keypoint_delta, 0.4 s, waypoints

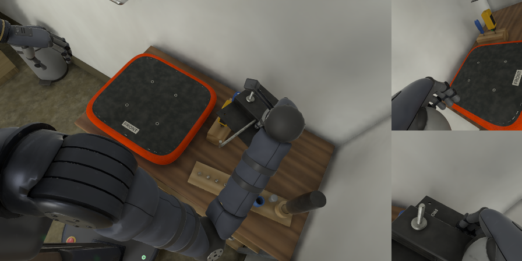R 238 586 319, -14 98 17, 76 0 65, 49, tips 16 14 125, 21 79 126, 4 79 125, -12 78 122, -27 77 109. L -401 602 506, 9 99 4, -92 10 -37, 61, tips 15 -9 125, 21 -85 126, 4 -85 125, -12 -86 122, -27 -88 109. Base. Camera 902, 5 90 43, 100 -6 0

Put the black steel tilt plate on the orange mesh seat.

R440490532511499488464499490t501554476i499469491m501483495r500494499l500496500 L498500499501500501501500501t500500500i500499500m500500500r500500500l500500500 B500500500
